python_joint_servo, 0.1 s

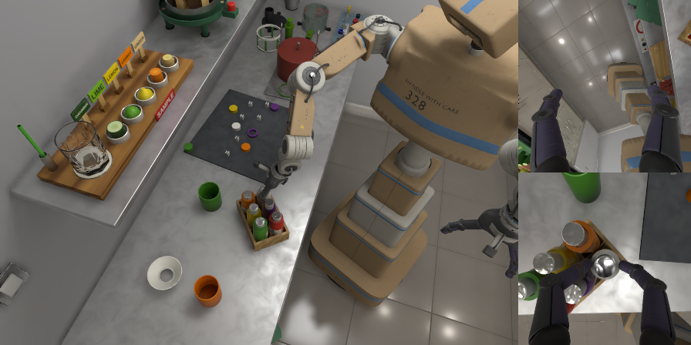R joints 88 14 -122 60 -68 -5 -60, 502 -318 134, 15 -31 -94, -94 -34 -3, 39, tips 0 -27 145, 0 29 146. L joints 139 8 -146 62 -81 63 -146, 455 280 488, 0 0 -100, 0 -100 0, 126, tips 0 75 146, 0 -74 147. Torso joints 648. Base. Camera 1007 155 1260, -40 -39 -83, -69 73 -1
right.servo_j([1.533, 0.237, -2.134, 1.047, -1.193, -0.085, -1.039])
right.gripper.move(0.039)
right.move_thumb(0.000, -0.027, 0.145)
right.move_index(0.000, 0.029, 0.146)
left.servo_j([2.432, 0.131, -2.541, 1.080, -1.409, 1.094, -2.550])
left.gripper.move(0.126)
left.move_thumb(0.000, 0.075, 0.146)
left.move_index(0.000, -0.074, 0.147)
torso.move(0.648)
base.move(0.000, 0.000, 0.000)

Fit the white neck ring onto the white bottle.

right.servo_j([1.533, 0.239, -2.134, 1.050, -1.192, -0.086, -1.039])
right.gripper.move(0.024)
right.move_thumb(0.000, -0.008, 0.139)
right.move_index(0.000, 0.001, 0.137)
left.servo_j([2.432, 0.131, -2.542, 1.079, -1.409, 1.095, -2.551])
